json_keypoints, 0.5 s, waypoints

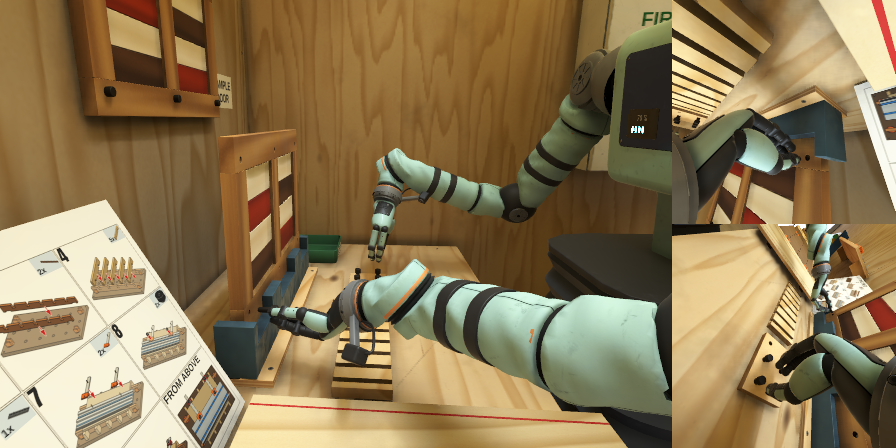R 438 -292 68, 13 -4 -99, 26 97 -1, 22, tips 12 22 105, 18 57 105, 4 57 105. L 582 62 88, 99 -10 9, 0 67 74, 5, tips 13 -30 105, 18 -45 104, 3 -50 105. Base. Camera 451 593 353, 9 -97 -24, -100 -9 -1
{"right": {"points": [422.9, -286.6, 186.6, 432.9, -312.1, 67.9, 443.8, -271.4, 67.5], "thumb": [12.2, 21.9, 104.7], "index": [17.8, 56.9, 105.2], "middle": [3.7, 56.5, 105.4]}, "left": {"points": [463.3, 74.3, 77.0, 582.1, 70.0, 97.5, 582.1, 53.6, 79.2], "thumb": [13.0, -30.0, 104.5], "index": [17.7, -44.6, 104.1], "middle": [3.3, -49.6, 105.5]}, "base": [0.0, 0.0, 0.000]}

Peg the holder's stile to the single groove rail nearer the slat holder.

{"right": {"points": [421.2, -285.5, 170.6, 432.1, -310.9, 51.9, 443.0, -270.0, 51.7], "thumb": [12.3, 21.6, 104.8], "index": [17.8, 57.0, 105.9], "middle": [3.7, 56.7, 105.5]}, "left": {"points": [471.8, 89.5, 63.4, 587.9, 75.3, 91.8, 588.2, 61.7, 76.8], "thumb": [12.2, -33.5, 103.2], "index": [17.7, -44.8, 104.1], "middle": [3.3, -46.6, 104.5]}, "base": [0.1, 0.0, 0.000]}
